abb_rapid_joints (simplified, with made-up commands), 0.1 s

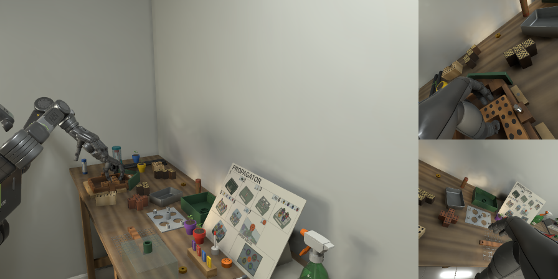R joints 135 15 -83 98 -89 97 -98, 437 21 284, 0 0 -100, 100 0 0, 96, tips 15 -12 123, 21 106 124, 4 106 125, -13 107 122, -28 104 102. L joints -3 129 -6 124 70 -37 85, 451 396 54, 2 -6 -100, -92 -40 1, 38, tips 15 -20 124, 24 -73 126, 6 -73 125, -10 -41 61, -22 -40 55. Torso joints 195. Base. Camera 803 -1408 713, 8 97 -25, 100 -8 -1
T_ROB_R: MoveAbsJ [135.3,15.3,-82.7,97.6,-89.0,97.3,-97.6], v10, fine, tool0;
T_ROB_R: g_MoveTo 96.0;
T_ROB_R: Set_thumb [14.9,-12.0,123.1];
T_ROB_R: Set_index [21.1,105.7,124.2];
T_ROB_R: Set_middle [3.9,106.3,125.3];
T_ROB_R: Set_ring [-12.6,106.7,121.6];
T_ROB_R: Set_little [-28.2,104.4,102.2];
T_ROB_L: MoveAbsJ [-2.6,129.0,-6.2,124.0,70.2,-37.1,85.4], v10, fine, tool0;
T_ROB_L: g_MoveTo 38.2;
T_ROB_L: Set_thumb [15.3,-20.0,124.5];
T_ROB_L: Set_index [23.8,-73.1,125.6];
T_ROB_L: Set_middle [6.5,-73.2,124.8];
T_ROB_L: Set_ring [-9.8,-40.8,60.8];
T_ROB_L: Set_little [-21.5,-39.9,55.2];
Set_torso [195.1];
Set_base [0.0,0.0,0.0];

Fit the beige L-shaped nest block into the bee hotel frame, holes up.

T_ROB_L: MoveAbsJ [1.1,131.3,-6.4,123.2,78.0,-37.1,79.5], v150, fine, tool0;
T_ROB_L: g_MoveTo 38.1;
T_ROB_L: Set_thumb [15.4,-19.7,124.5];
T_ROB_L: Set_index [23.7,-73.2,125.6];
T_ROB_L: Set_middle [6.5,-73.3,124.8];
T_ROB_L: Set_ring [-9.8,-39.2,63.9];
T_ROB_L: Set_little [-21.0,-39.5,58.6];
